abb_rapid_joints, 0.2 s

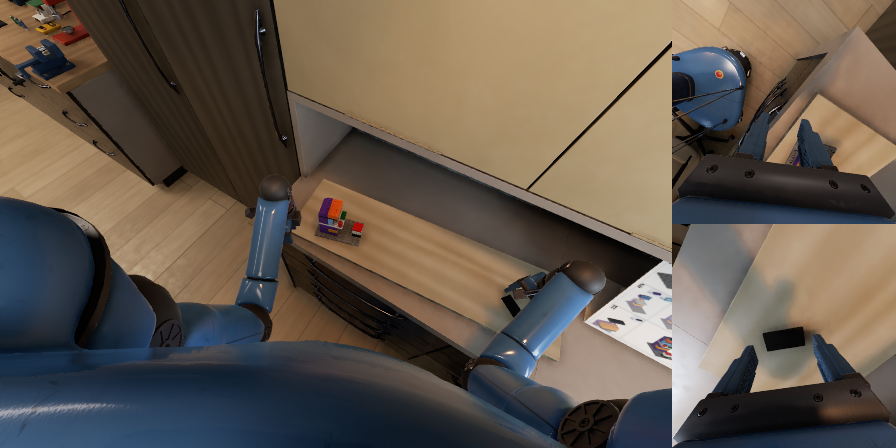R joints 37 9 94 0 -104 21, 413 -462 813, 0 0 -100, 84 54 0, 77. L joints 6 5 107 0 -113 -89, 456 253 856, 0 -1 -100, 99 12 0, 41. Torso joints 686. Base. Camera 96 15 1596, 50 12 -86, 23 -97 0
T_ROB_R: MoveAbsJ [36.6,9.5,94.1,0.1,-103.5,21.0], vmax, fine, tool0;
T_ROB_R: g_MoveTo 77.3;
T_ROB_L: MoveAbsJ [5.8,5.3,107.2,0.3,-112.5,-88.6], vmax, fine, tool0;
T_ROB_L: g_MoveTo 40.9;
Set_torso [685.6];
Set_base [0.0,0.0,0.0];

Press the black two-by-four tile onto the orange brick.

T_ROB_R: MoveAbsJ [36.6,9.4,93.6,0.1,-103.0,21.0], vmax, fine, tool0;
Set_base [0.0,-0.1,0.0];
